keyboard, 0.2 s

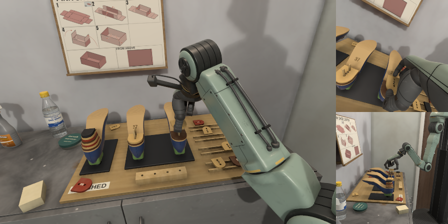R 17 276 473, -15 99 1, 7 0 100, 28, tips 22 24 130, 22 88 131, 8 54 76, -14 52 67. Base. Camera 423, -2 43 90, 100 5 0

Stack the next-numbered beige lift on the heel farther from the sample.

> f5 x15
